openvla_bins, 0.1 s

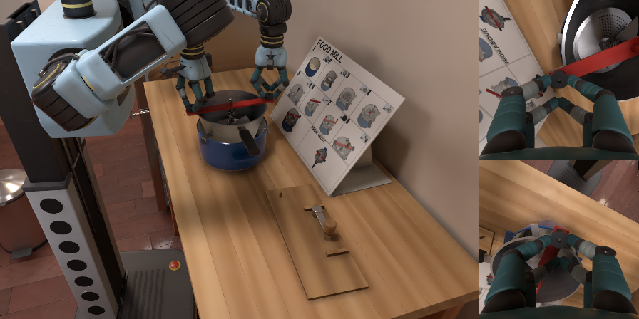R -114 -150 1004, 0 79 62, -66 -46 59, 19, tips 19 -17 130, 19 18 131, -19 6 127, -19 -4 126. L 84 -193 1060, 0 79 61, -99 -7 9, 19, tips 19 18 131, 19 -17 131, -19 -6 126, -19 4 126. Base. Camera 680, 0 -79 -61

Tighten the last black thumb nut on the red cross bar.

129 129 127 128 138 133 9 128 128 128 128 128 128 128 128 128 128 128 128 128 128 128 128 128 128 9 128 128 128 128 128 128 128 128 128 128 128 128 128 128 128
